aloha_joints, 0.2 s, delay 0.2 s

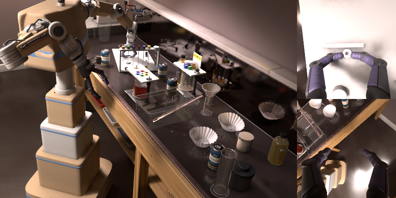R joints 100 80 -69 117 -84 3 -139, 414 -418 371, 54 17 -82, 3 -98 -18, 84, tips 0 -51 146, 0 50 146. L joints 59 70 -121 47 -41 9 -69, 165 758 10, -16 30 -94, 88 48 0, 16, tips 0 18 130, 0 -15 130. Torso joints 632. Base. Camera 885 -1582 1059, -19 84 -50, 96 26 7
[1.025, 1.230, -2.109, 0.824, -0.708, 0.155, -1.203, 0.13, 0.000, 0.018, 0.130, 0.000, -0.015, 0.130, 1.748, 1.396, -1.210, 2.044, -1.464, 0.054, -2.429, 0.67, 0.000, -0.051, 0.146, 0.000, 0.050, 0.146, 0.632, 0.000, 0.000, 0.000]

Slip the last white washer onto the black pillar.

[1.221, 1.339, -2.086, 0.940, -0.902, 0.059, -1.269, 0.01, 0.000, 0.015, 0.129, 0.000, -0.009, 0.129, 1.748, 1.396, -1.209, 2.045, -1.464, 0.055, -2.428, 0.67, 0.000, -0.051, 0.146, 0.000, 0.050, 0.146, 0.632, 0.000, 0.000, 0.000]
